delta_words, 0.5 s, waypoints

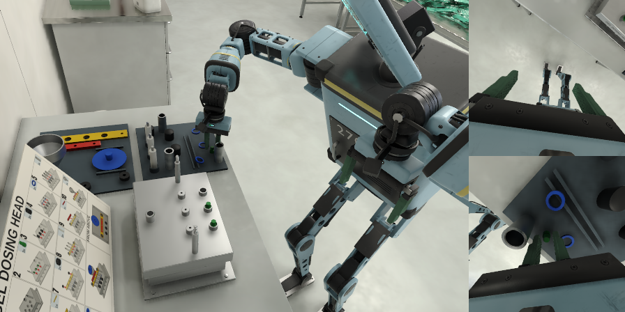R -12 776 939, -1 100 -1, -98 0 19, 24. L 308 490 470, 1 100 0, -57 0 82, 110. Base. Camera 1612, 6 65 75, 100 -8 0

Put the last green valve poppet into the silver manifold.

R up 5 close 16 L right 0 B500500500
